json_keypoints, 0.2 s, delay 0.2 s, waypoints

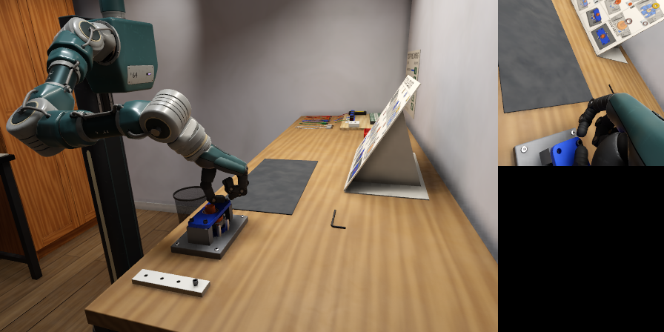R 566 -347 52, 0 0 -100, 70 72 0, 3, tips 15 34 105, 22 59 108, 6 44 69, -10 41 62, -21 41 55. Base. Camera 832 -896 318, -35 89 -30, 94 35 -6
{"arm": {"points": [565.8, -347.5, 172.1, 557.6, -355.2, 52.0, 573.6, -338.9, 52.1], "thumb": [15.3, 33.8, 105.2], "index": [22.3, 58.8, 107.7], "middle": [6.5, 44.4, 68.8], "ring": [-10.1, 41.2, 61.7], "little": [-21.4, 41.2, 55.5]}, "base": [0.0, 0.0, 0.000]}

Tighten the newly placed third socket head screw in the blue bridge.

{"arm": {"points": [566.7, -347.5, 172.4, 558.9, -354.2, 52.4, 572.9, -339.9, 52.4], "thumb": [13.5, 40.8, 104.3], "index": [23.1, 49.2, 105.5], "middle": [6.5, 44.4, 68.1], "ring": [-10.3, 41.1, 60.2], "little": [-21.0, 41.2, 55.5]}, "base": [0.1, -0.2, 0.001]}
